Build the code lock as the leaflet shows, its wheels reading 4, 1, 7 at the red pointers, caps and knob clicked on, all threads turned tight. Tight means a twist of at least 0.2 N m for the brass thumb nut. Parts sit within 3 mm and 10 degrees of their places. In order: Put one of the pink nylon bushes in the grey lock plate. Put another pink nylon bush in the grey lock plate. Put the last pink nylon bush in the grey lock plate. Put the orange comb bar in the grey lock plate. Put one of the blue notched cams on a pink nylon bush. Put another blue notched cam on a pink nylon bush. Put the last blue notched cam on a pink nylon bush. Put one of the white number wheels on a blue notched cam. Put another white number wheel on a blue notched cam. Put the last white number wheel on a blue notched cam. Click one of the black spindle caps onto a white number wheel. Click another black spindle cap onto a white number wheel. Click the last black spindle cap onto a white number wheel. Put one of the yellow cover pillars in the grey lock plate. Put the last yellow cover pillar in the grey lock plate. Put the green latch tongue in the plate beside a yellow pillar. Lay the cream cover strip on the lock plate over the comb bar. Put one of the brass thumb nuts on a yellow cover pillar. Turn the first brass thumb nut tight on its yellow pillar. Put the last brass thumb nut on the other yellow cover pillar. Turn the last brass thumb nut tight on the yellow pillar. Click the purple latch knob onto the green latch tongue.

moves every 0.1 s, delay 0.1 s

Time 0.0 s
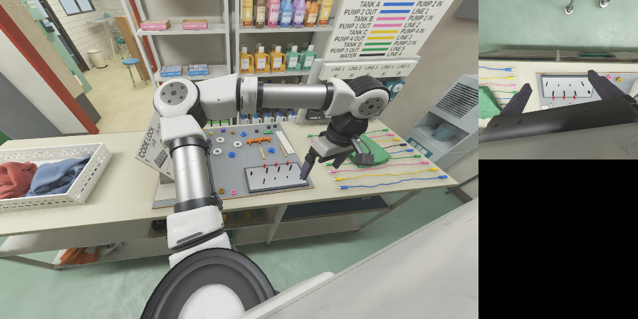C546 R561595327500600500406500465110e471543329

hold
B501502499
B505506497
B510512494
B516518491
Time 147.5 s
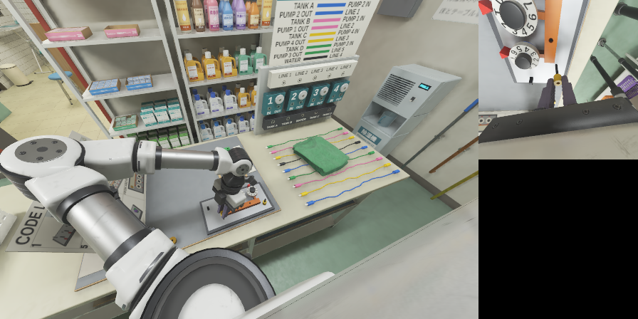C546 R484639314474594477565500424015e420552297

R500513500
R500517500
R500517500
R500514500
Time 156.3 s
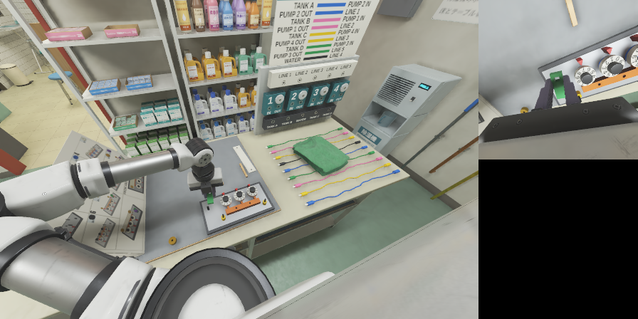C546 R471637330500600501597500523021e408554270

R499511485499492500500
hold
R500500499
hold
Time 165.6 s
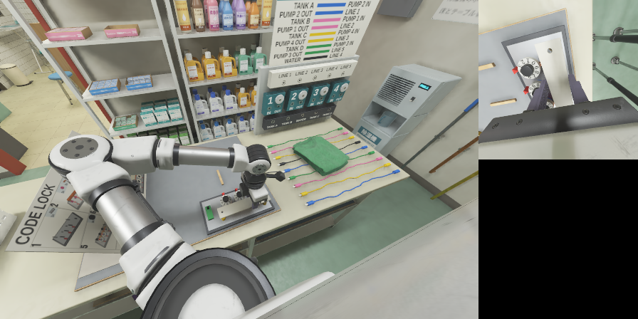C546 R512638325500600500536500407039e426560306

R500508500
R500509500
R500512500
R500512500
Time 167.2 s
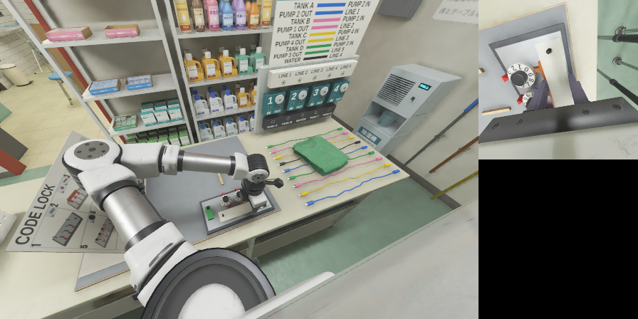C546 R512645325501600501535501406039e426564308

R503501499
R503501501
R502500502
R501500503500500500500
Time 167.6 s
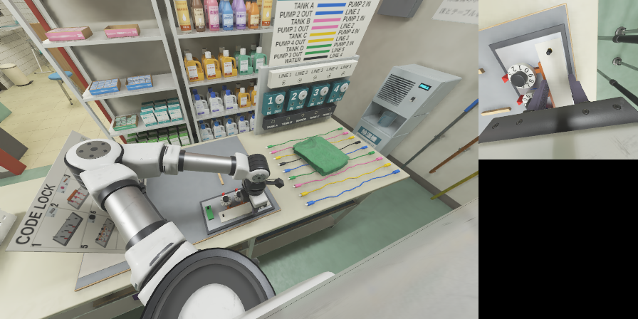C546 R512646325500600500535500406039e427564309

R500500503
R498500503
R498500501
R497500499
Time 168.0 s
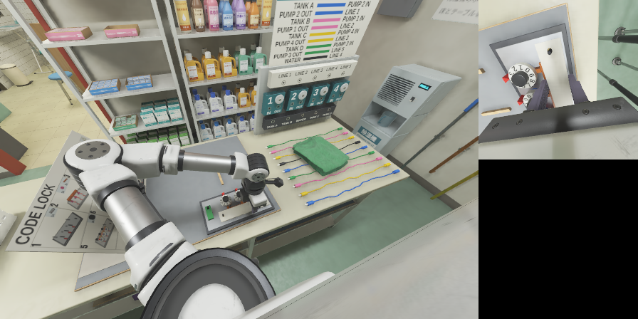C546 R512646325501600500535500406039e426564308

R498500498
R500500498
R501501499
R501501500
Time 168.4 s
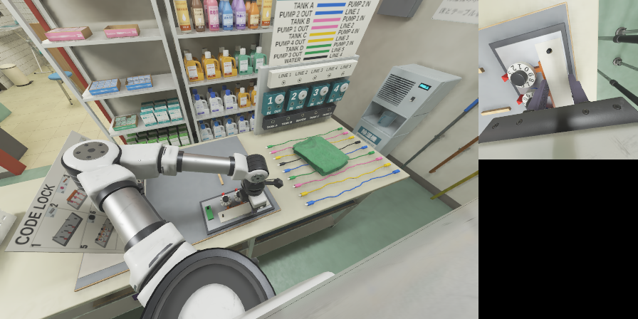C546 R512646325501600501535501406039e426564308

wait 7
R500501501500500501514
hold
R500501500
hold
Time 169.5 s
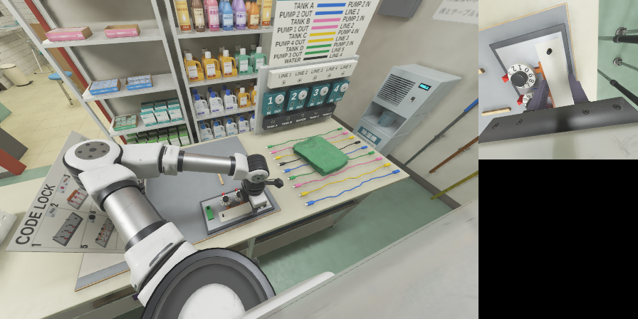C546 R512646325501600501535501406039e426564308

hold
R500501500499500500500
hold
hold
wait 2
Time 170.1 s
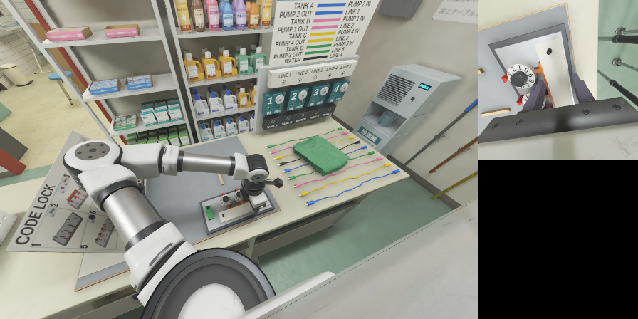C546 R512646325501600500535500406053e426564308

hold
hold
R498486502500499500500e496495495
R494473505500497500485e495488490
R483474514500491500500e490488483
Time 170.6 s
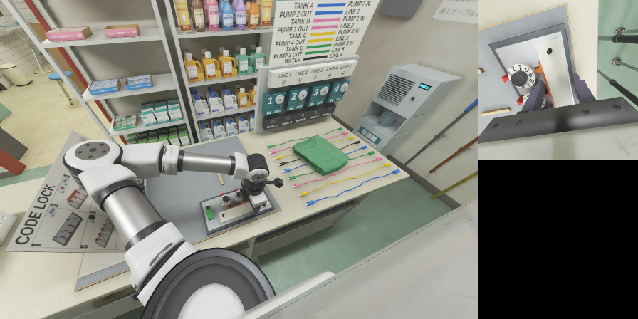C546 R512644325501600500536500407053e426563307

R473483524500484500500e486493479
R466492530500481500500
R465497531500481500500
R465499531500481500500
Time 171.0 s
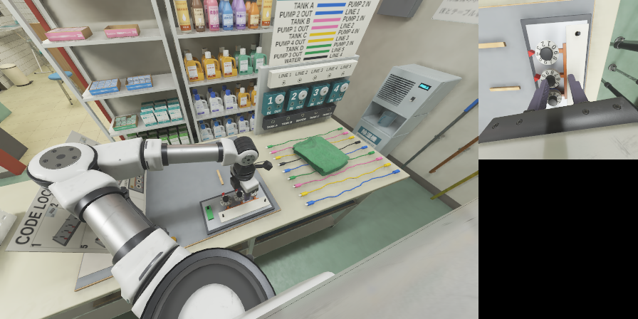C546 R502636334501600500553500415038e420560299

R465500531500480501500
R465501530500480501500
R466500530500481500500
R466500530500481500500
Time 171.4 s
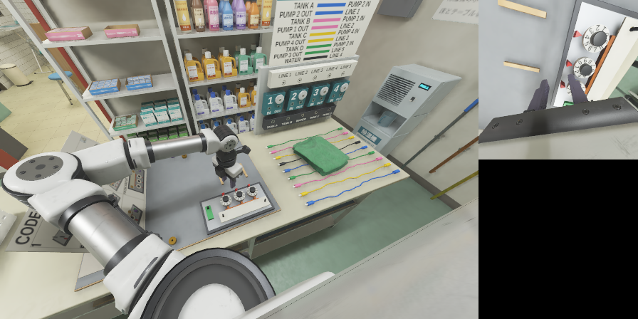C546 R487636347500600500575500434038e416560294

R465500530501481500500
R465500531501481501500
R466500531500481501500
R466500530500481500500
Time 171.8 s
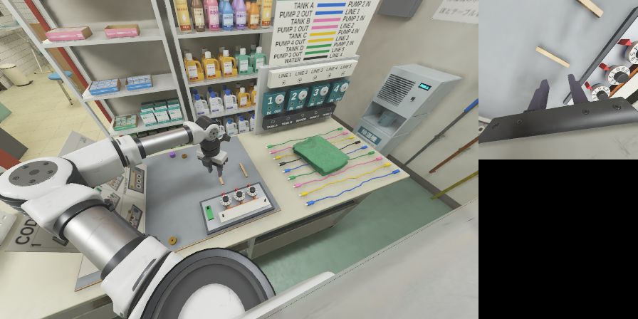C546 R472636360501600500591500458038e415561292

R465500530500480500500
R465500530501481501500
R466500531501481501500
R466500531501481500500
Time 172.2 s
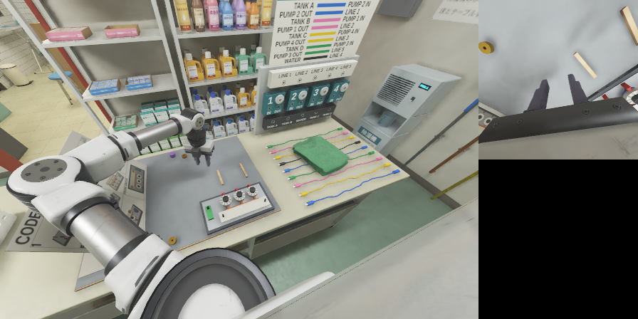C546 R458636373500600500599500485038e416562295

R465501530500481500500
R465502530500481501500
R466503531500481501500
R466506531501481501500
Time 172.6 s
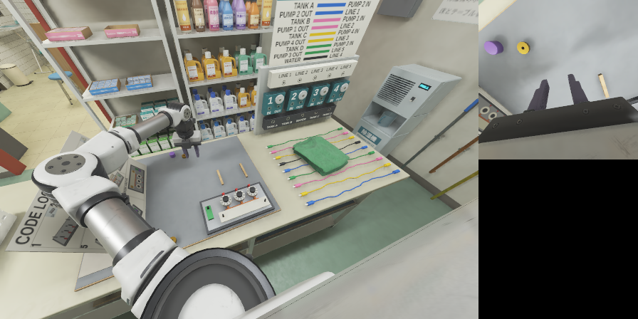C546 R443636386501600499599500513038e420565300

R467510529501481501500
R473516524501485500500
R482519517501490500500
R491514509501495501500
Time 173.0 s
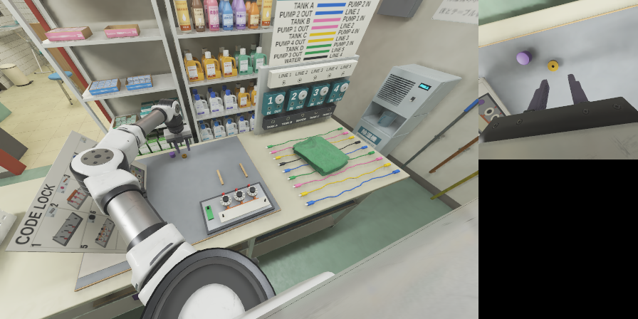C546 R430640398501600500592499538038e426570309

R497505503
hold
R500500500500500500500
hold
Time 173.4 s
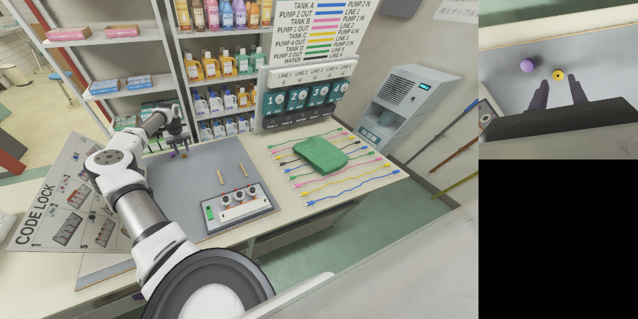C546 R428644400500600500590500543038e427573311

hold
R500505500500504500500
R500511500500507500500
R500515500500506500500
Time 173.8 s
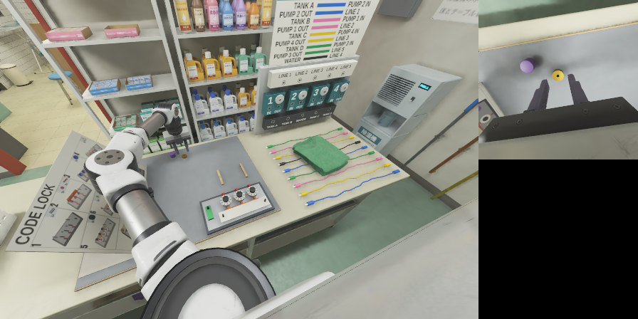C546 R428645400500600500591500541038e428573311

R500515500500504500500
R500514500
R500512500
R500508500
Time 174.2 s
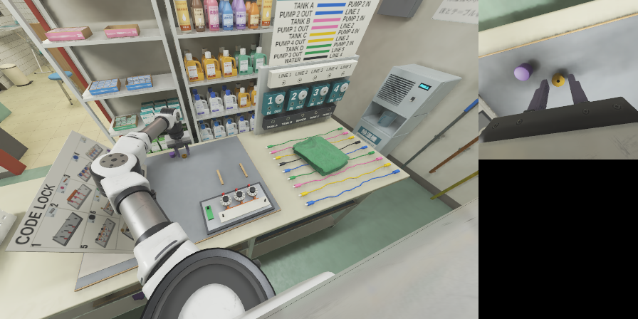C546 R428651400500600500594500535038e428576311

hold
hold
R500500500500500500477
hold
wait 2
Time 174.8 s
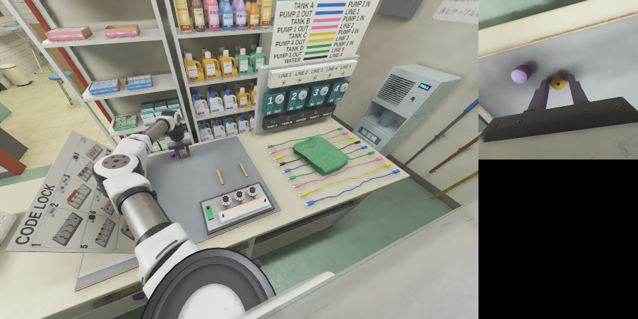C546 R428653400500600500594500535038e428578312

hold
hold
hold
hold
R500484500
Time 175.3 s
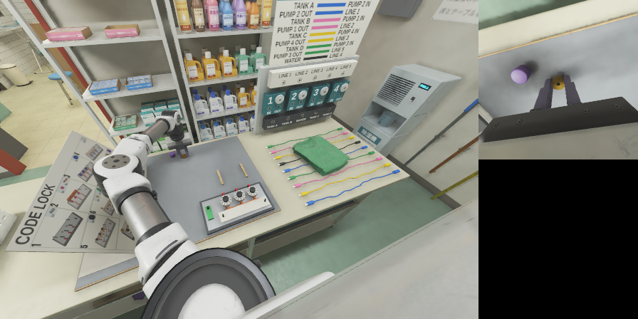C546 R428653400500600500594500535023e428578312

R503469499
R513462492500497500500
R526465485500494500500
R536474479500491500500
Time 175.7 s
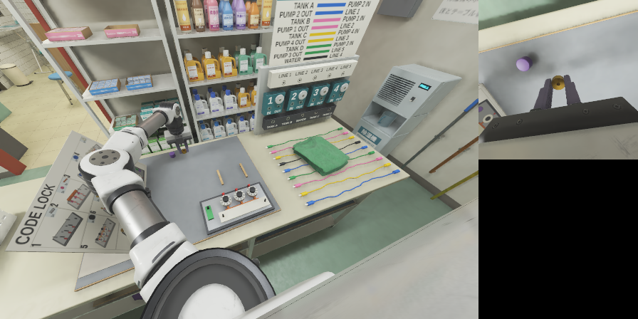C546 R431641398500600500593500537023e426572310

R542484475499489500500
R546493473499489499500
R547497473499489499500
R547499473500488499500
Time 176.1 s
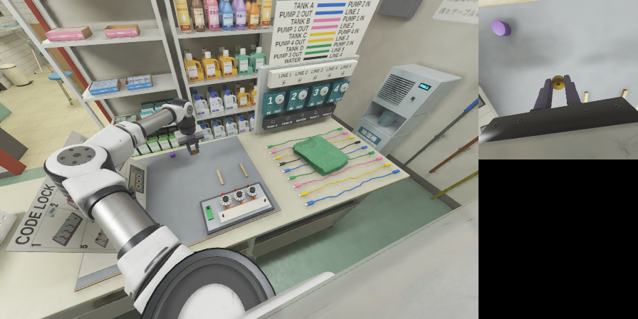C546 R449635388500600500586500551023e422563303

R547500473500488500500
R547500472499488500500e500494498
R548500473499488499500e502495501
R547501473500489499500
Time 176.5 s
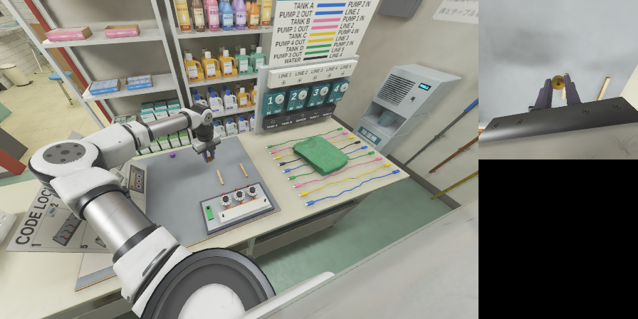C546 R468635376499600500576500565023e422559301

R547500473500489499500
R547500473500489499500
R546500474500488500500
R546500474499488500500
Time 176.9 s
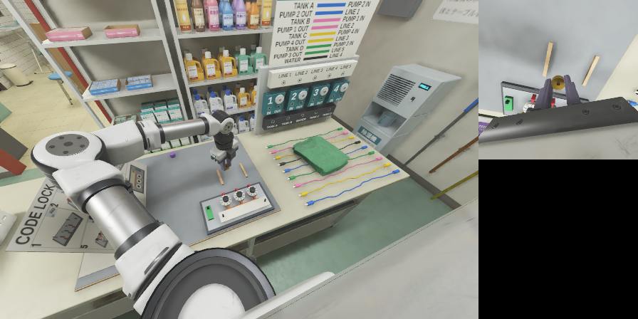C546 R488635365500600501564499577023e424555303

R546500473499489500500
R546500473500489499500
R546500474500489499500
R543500476500489500500
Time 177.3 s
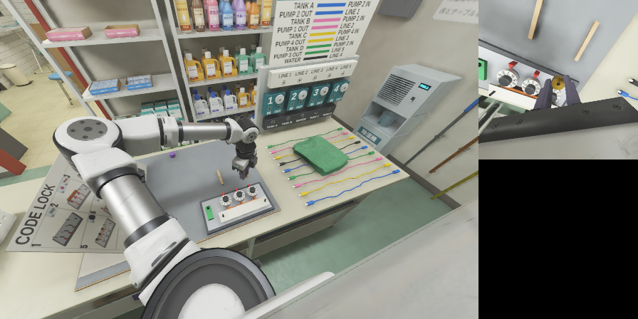C546 R508635353500600501550499586023e431551309

R537500479500491500500
R522499487500495500500
hold
R500500499
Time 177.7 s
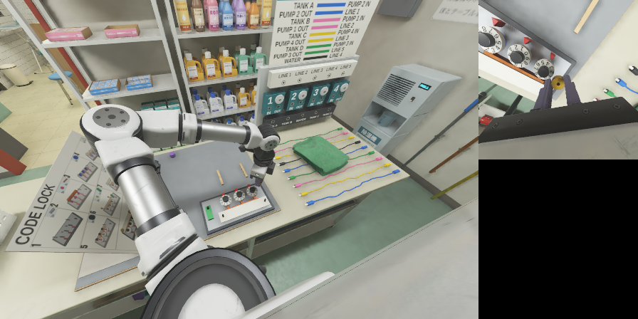C546 R520634346500600501541499591023e439549316

hold
B499500500
B490500500
B476499500
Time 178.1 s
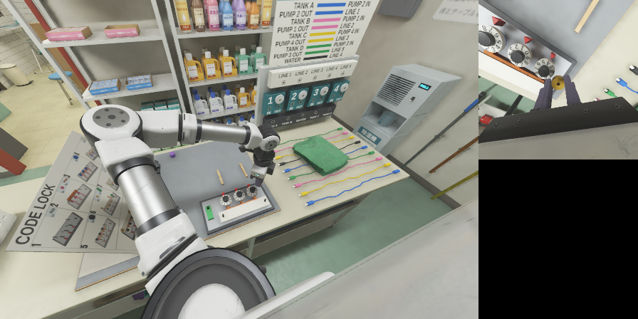C546 R520635345500600501541500591023e439549316

R501498499500499500500 B464499500
B462499500
R500499500500500500500 B471499500
B487499500
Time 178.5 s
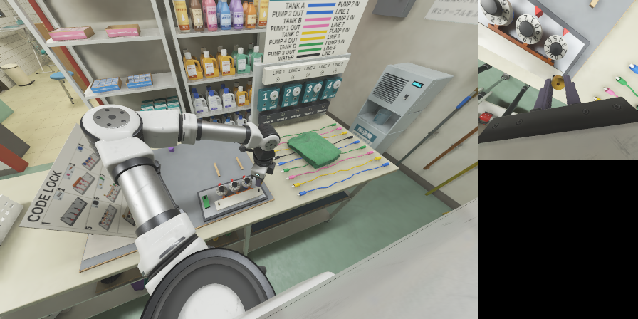C546 R520634346500600501540499591023e439549318

R499502502
hold
hold
hold
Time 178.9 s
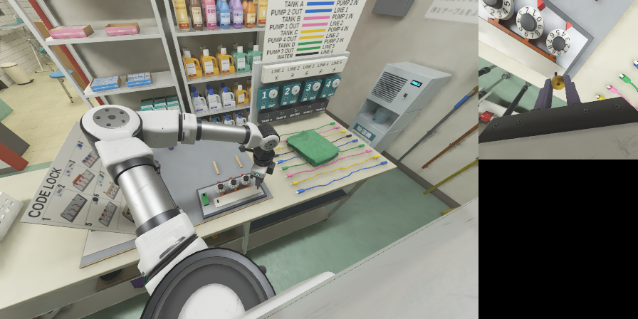C546 R520635346500600500541500591023e440549315

hold
hold
R498506498
R497511497
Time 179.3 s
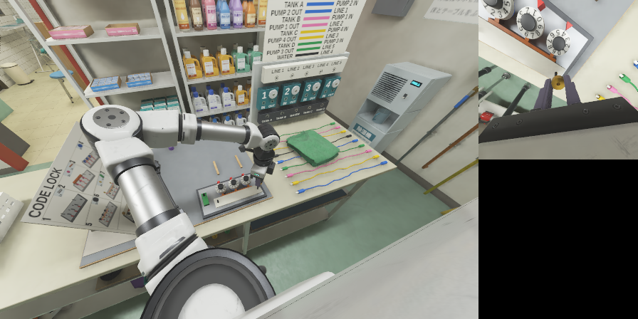C546 R520635346500600500541500591023e439549316

R498512497
R499509499
R500507499
R500506500
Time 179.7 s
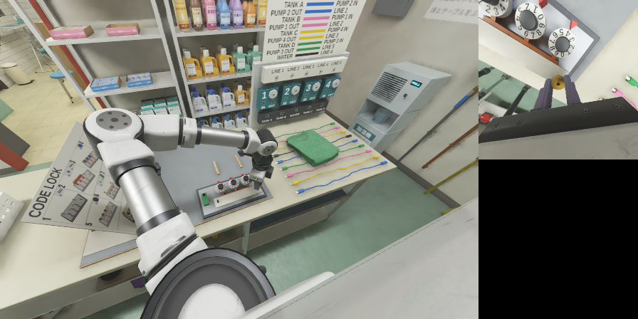C546 R519639345500600500541500591023e439551316

R500508500
R500509500
R500507500
hold
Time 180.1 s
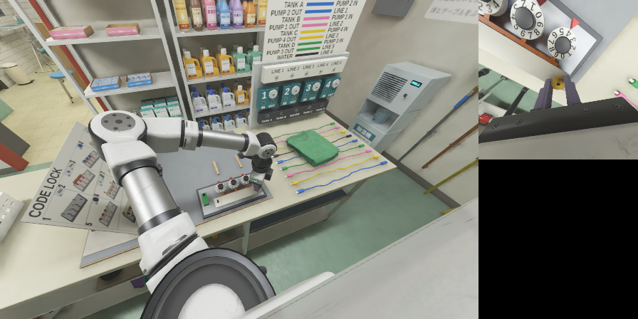C546 R519642345500600500541500591023e439553317

hold
R500503500500513500500
R500503500500528500500
R500503500500542500500
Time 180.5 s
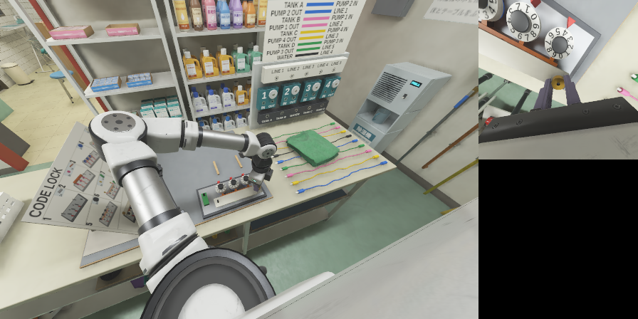C546 R519642345500600500552500586023e439553317

R500503500500551500500
R500503499500555500500
R500502499500556500500
R500502499500556500500
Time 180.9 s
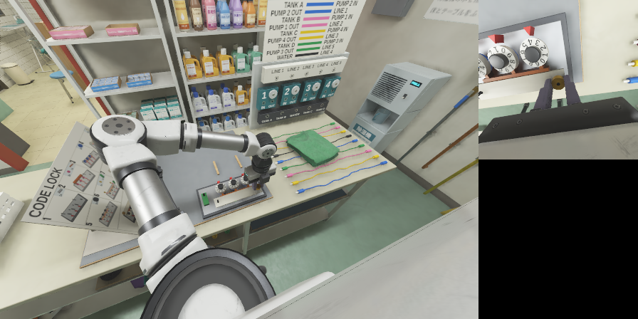C546 R519642345500600501596500530023e438555317

R500502499500556500500
R500502499500557501500
R500502499500557501500
R500502499500556500500
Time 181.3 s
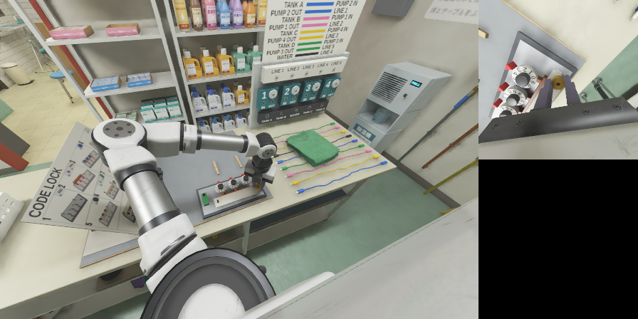C546 R519642345500600501587500451023e438558317

R499502499500556500500
R499502499500557501500
R499502500500557501500
R499502500500556501500
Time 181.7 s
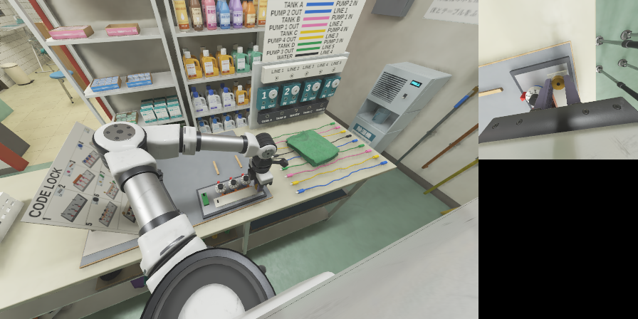C546 R519642345500600501524501403023e437559317

R499502500500556501500
R499502500500556501500
R499502500500556501500
R499502500500556501500
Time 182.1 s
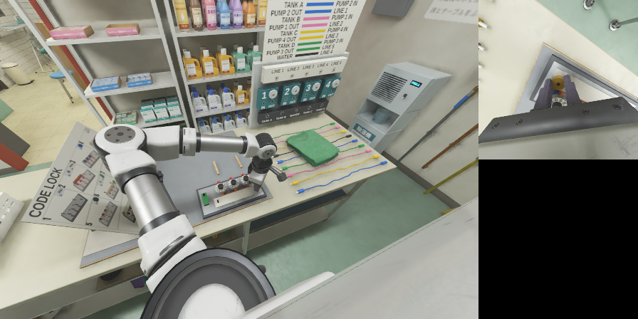C546 R519642345500600501446501416023e436561317

R499502500500557501500
R499502500500557501500
R499502500500556501500
R500502501500556501500
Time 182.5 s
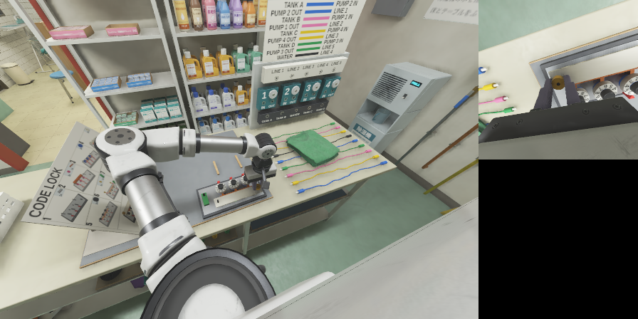C546 R519642345500600501402500482023e436562317

R500502501500556501500
R500502501500556500500
R500502501500555500500
R500502500500547500500
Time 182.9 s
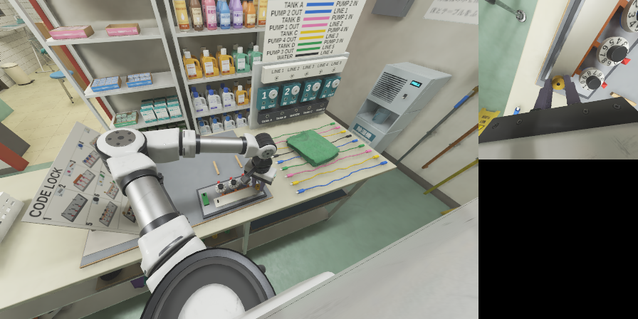C546 R519643345500600500419500558023e436564317

R500502500500536500511
R500502500500521500500
hold
hold
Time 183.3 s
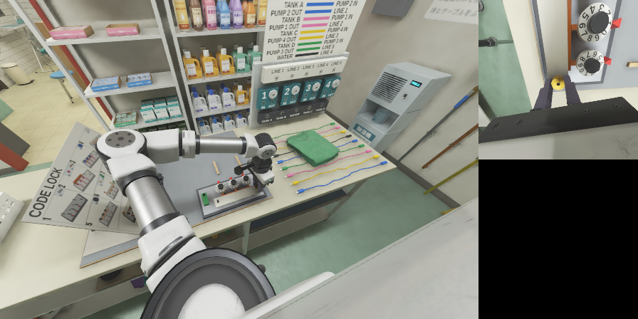C546 R519643345500600500451500587023e436564317

hold
hold
hold
R500499500500495500500e499503500
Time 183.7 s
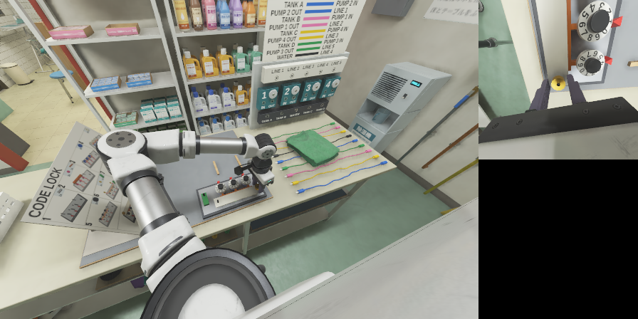C546 R519643345500600500451500587034e436564317

R501499500500488500500
R501500500500478500500
R500500500500470500500
R500500500500459500500
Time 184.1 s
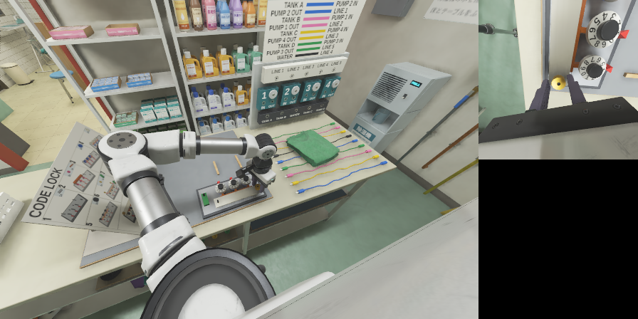C546 R519643345500600500432500574034e436565317

R500500500500449500500
R500500500500445500500
R500500500500444500500
R500500500500444500500
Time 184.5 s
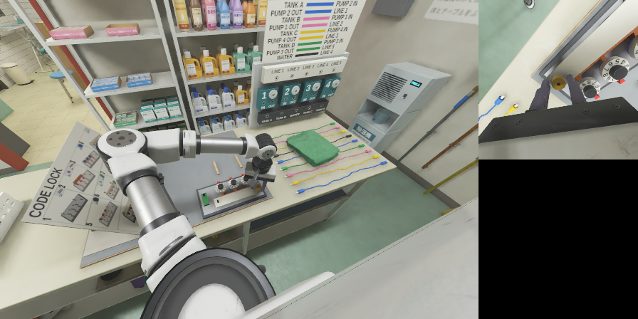C546 R519643345500600500400500510034e436564317

R500500500500444500500
R500500500500444500500
R500500500500444500500
R500500500500444500500
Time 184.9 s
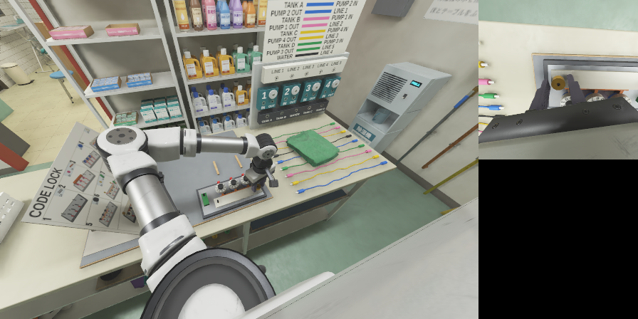C546 R519643345500600500425500434034e436562317

R500500500500444500500
R500500500500444500500
R500500500500444500500
R500500500501444500500
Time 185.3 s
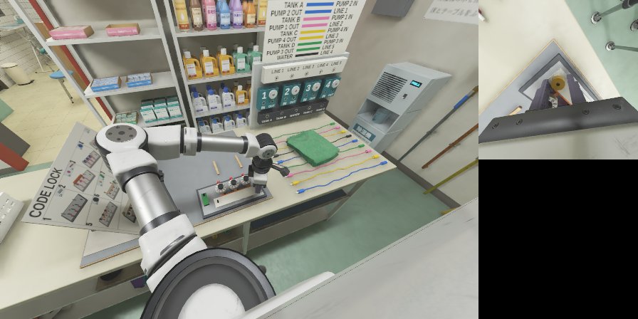C546 R519643345500600500497500400034e437561318

R500500500501444500500e499498499
R500500500500444500500
R500500500500444499500
R500500500500444500500
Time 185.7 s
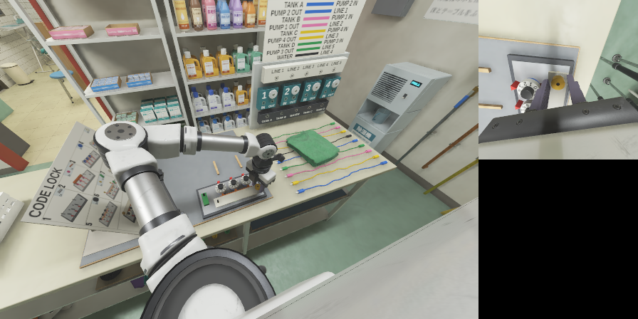C546 R519643345500600500571500430034e437559317

R500500500500444500500
R500500500500444500500
R500500500500444500500
R500500500500444500500
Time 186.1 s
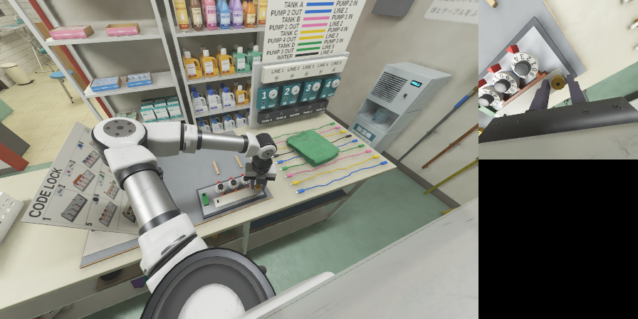C546 R519643345500600500600500504034e438557317

R500500500500444500500
R500500500500444500500
R500500500500446500500
R500500500500454500500
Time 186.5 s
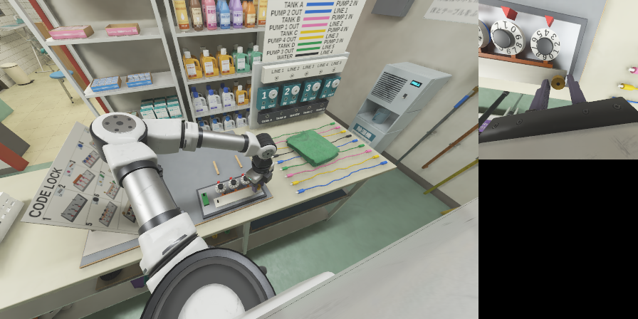C546 R519643345500600500565500576034e439554317

R500500500500464500500e501498500
R500500500500480500500
R500500500500493500500
hold
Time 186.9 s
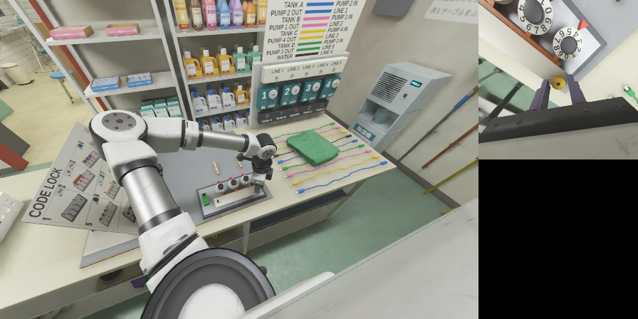C546 R520643345500600500528500596034e439553317

R500500500500500500481
hold
hold
hold
hold
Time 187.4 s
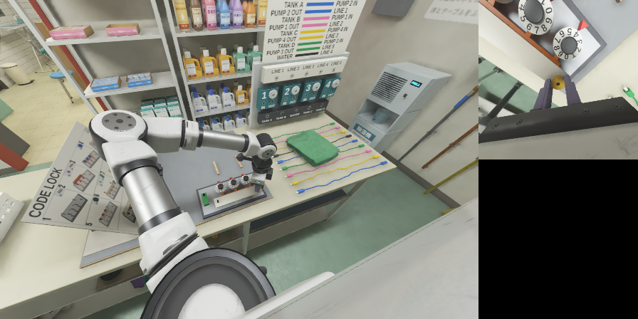C546 R520643345500600500527500596024e439553317

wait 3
R500500500500513500500
R500500500500527500500
R500500500500539500500
R500500500500548500500
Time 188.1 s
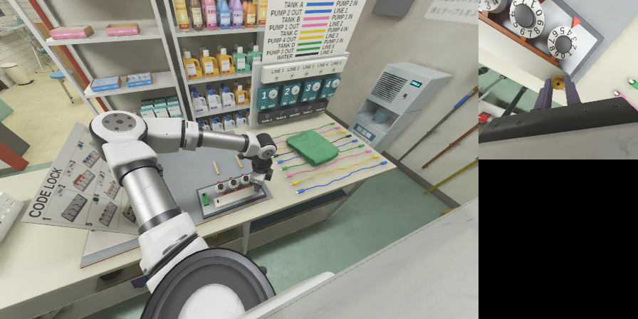C546 R520643345500600500545500589023e439553317

R500500500500552500500
R500500500500553500490
R500500500500553500500
R500500500500553500500
